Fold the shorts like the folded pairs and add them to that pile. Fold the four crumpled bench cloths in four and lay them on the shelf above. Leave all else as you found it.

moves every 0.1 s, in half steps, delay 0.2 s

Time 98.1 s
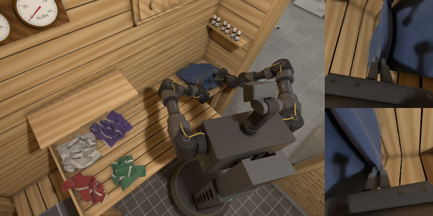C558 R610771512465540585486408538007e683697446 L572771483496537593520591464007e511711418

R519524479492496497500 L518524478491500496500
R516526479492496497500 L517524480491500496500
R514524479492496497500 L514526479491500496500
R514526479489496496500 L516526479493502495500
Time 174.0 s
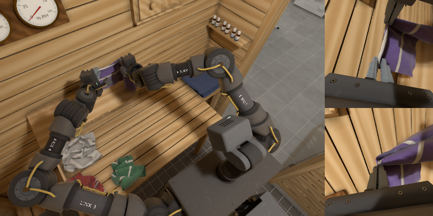C558 R451655418443531576518595475002e549612372 L427653400496526596518595475010e407644276

hold
hold
hold
hold
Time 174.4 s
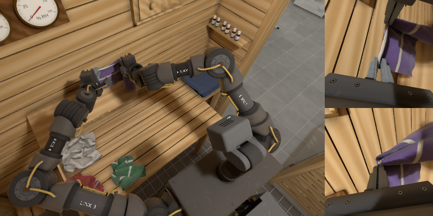C558 R451655418443531576518595475002e549612372 L427653400496526596518595475010e407644276

hold
hold
hold
hold
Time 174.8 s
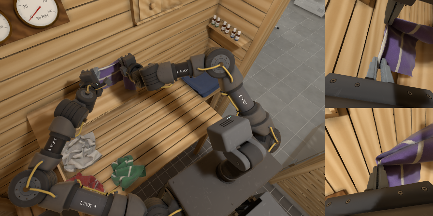C558 R451655418443531576518595475002e549612372 L427653400496526596518595475010e407644276

hold
hold
hold
hold
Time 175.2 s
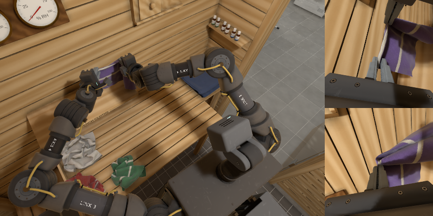C558 R451655418443531576518595475002e549612372 L427653400496526596518595475010e407644276

hold
hold
hold
hold
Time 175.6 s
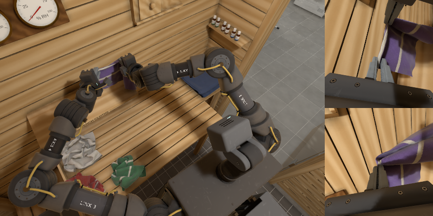C558 R451655418443531576518595475002e549612372 L427653400496526596518595475010e407644276

hold
R499500503 L496498502
R481500512 L479500513503500501500
R461500524503500501500 L461500524
R447502533e463544507 L446504531503500501500
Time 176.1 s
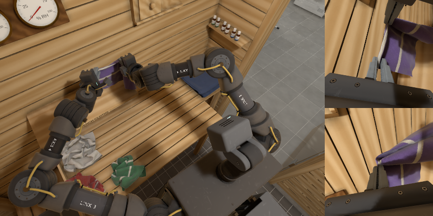C558 R451655418443531576518595475002e548612372 L427653400496526596518595475010e407644276

R444504535504500503500e462550510 L441504534
R447504538504500503500e462554508 L445506537503500501500
R451504536504500503500e462556505 L451502536504500503500
R457504535504500503500e466554504 L456504533504498503500
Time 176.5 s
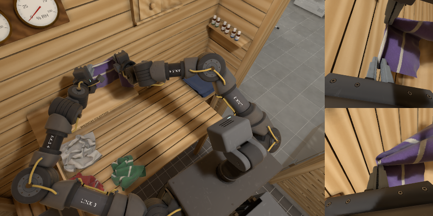C558 R442655424443530576518595476002e542619373 L418654406496525597518595476010e407647278

R461506533504500504500e467552501 L460506531504498503500
R464510531e470552499 L463512530
R468516530504500503500e471550496 L468516530504500503500
R473520527504500503500e477548498 L472522525504500503500
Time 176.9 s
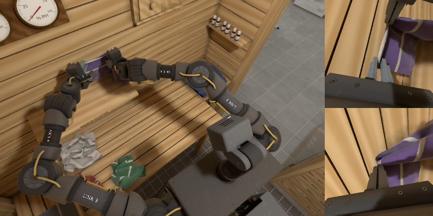C558 R433656431442528577517596478002e535630373 L409654413495523597516596478010e408649284

R479526521504500503500e481546503 L479526520504500503500
R488528513504500503500 L487528511
R496528504 L496526504
R500526500 L500526500
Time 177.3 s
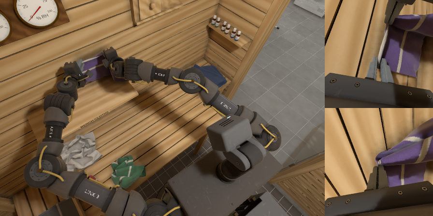C558 R427661437442525577515597480002e530640373 L403659418495521598515597480010e408652288

R502524499 L501526497
R502526499 L501526497
R503526501 L500526500
R501518502 L500516500
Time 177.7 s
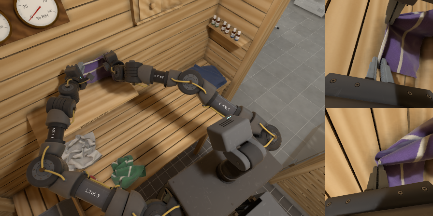C558 R426666437441524577515597481002e529643374 L402664419495520598515597481010e408656288

hold
L502500499
hold
hold
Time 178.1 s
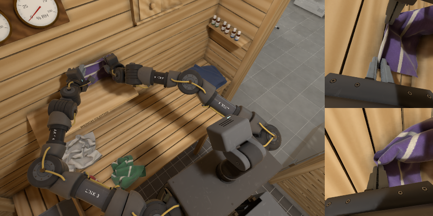C558 R426670437441524577515597481002e529645375 L402668419495520598515597481010e407658288

L500500500
hold
R502498499
hold
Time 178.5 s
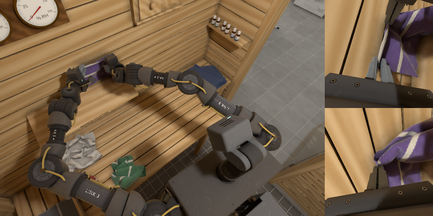C558 R426670437442524577515597481002e529645375 L402668419495520598515597481010e407658288

R502496499
hold
hold
hold
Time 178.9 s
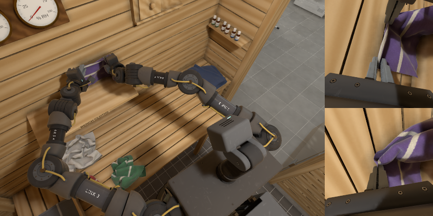C558 R427669437442524577515597481002e529645375 L403668419495520598515597481010e407658288

R504474498 L501474497
R504448496499500498500 L503448496
R507432492 L507430492497500499500
R509432487497500499500 L510432488
R512434485497500499500 L512432485497500499500
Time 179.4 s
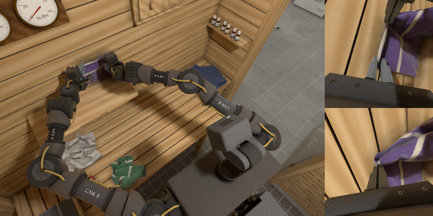C558 R427665437442525577515597481002e530642374 L402663419495520598515597481010e408655288

R515438481496500497500 L517438480496500497500
R523446470494500496500 L525446470493500495500
R535456458492500493500 L537458457489500492500
R548468444489500492500 L548468444489500492500
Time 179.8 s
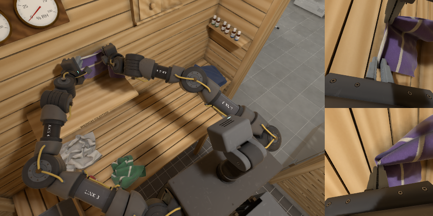C558 R429652434442527577516596479002e531635371 L405650416495522597516596479010e409647287

R555478436488500490500 L556478438489500492500
R559484435488500490500 L560486436488500490500e500468455
R560490436488500490500 L560490436488500490500
R560496436489502492500 L558494437487500493500
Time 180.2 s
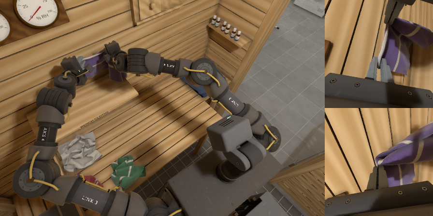C558 R437645424443534575521594473002e538625372 L413644406496529596521594472010e409641280

R561498438488502490500e537456493 L561498438487500493500
R562502440485500488500e537446479 L562500440483500488500
R561506443479500484500e538442472 L560504441480500483500
R564512445475500481500e538446472 L562508444475500481500
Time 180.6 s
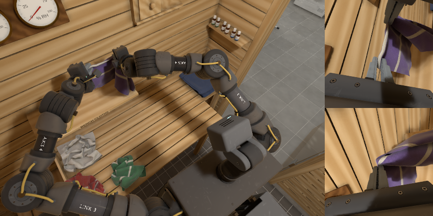C558 R448644411446543572526590466002e545616373 L425642394498536593526590465010e410636272

R566516449471502479500e538450472 L563516446472500480500
R568520452470500477500e539454476 L566522449471502479500
R569522454470500477500e540458478 L567524451470500477500
R568526457470500477500e539464480 L566526453469500478500
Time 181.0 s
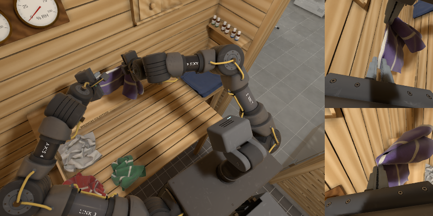C558 R461646400452559564536580453002e553605368 L437644382503550586536580452011e412630269

R564528459470500477500e535468480 L562526458469500478500
R558528464468500476500e526476485 L557528467470502477500
R548528471469500478500e519486493 L550528475471500479500
R534528478470498488500e524498521 L539526485471498488500
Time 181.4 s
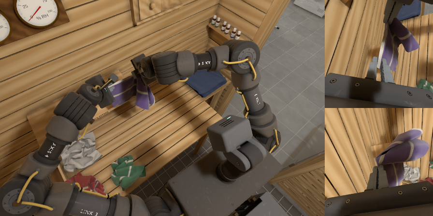C558 R474650391462577551547563439002e561598364 L449649373512566575547562438011e414625270

R521530485470496502500e535510552 L530522492472498498500
R514530488469496513500 L525522496474498506500e537458533
R514532488468494516500 L524522499473498509500e546448529
R513534487469494518500 L523520497474498511500e552444528
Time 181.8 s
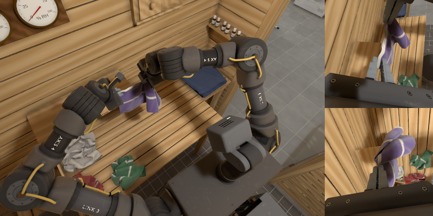C558 R481656386468589533552546428002e566596367 L457654368518577561553545428011e418621275

R511538486469494518500 L521520496474496511500e556446530
R508542485467494519500 L518520496474496511500e558450531
R506544486467494519500 L519522497474496511500e562454534
R508548489470494520500 L520522499474498511500e560462539
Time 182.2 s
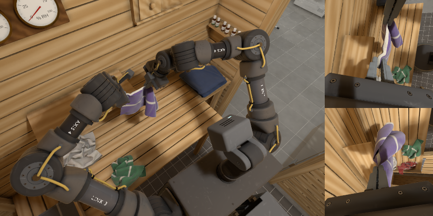C558 R484662383456589513550536421002e576603383 L462658368511588546551535422010e427611281

R510550488470494520500 L521522501474498511500e561464541
R510554488469494518500 L520522499473498509500e565468541
R505554488469494518500 L518522500474496511500e567474545
R505558488469494518500 L518522500474496511500e571478547
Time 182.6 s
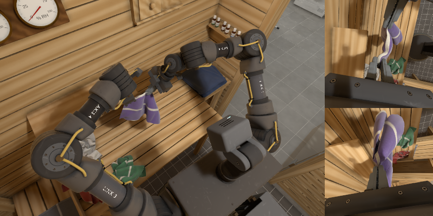C558 R485672381445583492549525417002e585616399 L466663367503595530551524417010e440603288

R504558489469494518500 L517522503474496511500e575478547
R504562491467494519500 L517522503474498511500e573486548
R504564494470494520500 L517522503476498510500e573494553
R501566493470494520500 L517524503476496510500e578500553
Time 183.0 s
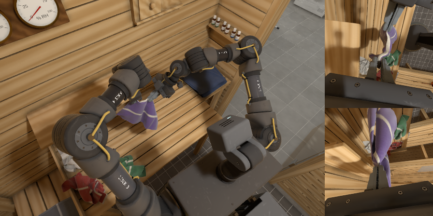C558 R486683378436572474550513415002e592634411 L469667368496599513552513415010e454598297

R499562494471494517500 L513522504476496510500e581500549
R500542496480496510500 L508512503e556500532
L503504501495500503500e524500512
R498502496500500500500
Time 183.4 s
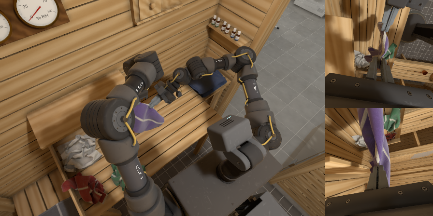C558 R486696377429556457553502415002e598655418 L472672368489599495553502415010e469597307

R497500495
hold
L501498502
L504498503
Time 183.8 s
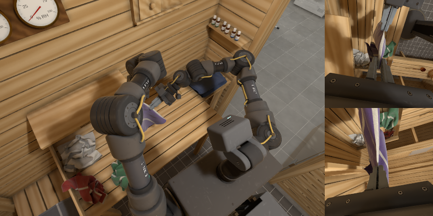C558 R486698377428553455553500415002e599658419 L473673368488599493553500415010e472597309

hold
hold
hold
hold
